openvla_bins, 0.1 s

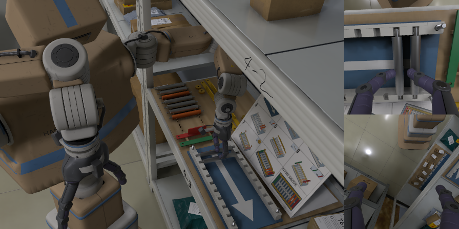R -153 169 725, -1 77 64, 67 -47 57, 126, tips 0 -74 146, 0 74 147. L 176 140 1373, 0 77 64, -31 -60 73, 20, tips 0 18 146, 0 -18 147. Base. Camera 1046, 0 -77 -64

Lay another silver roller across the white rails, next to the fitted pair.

128 128 128 128 128 128 255 128 128 128 128 128 128 122 115 136 128 128 128 41 128 128 128 128 128 128 128 128 128
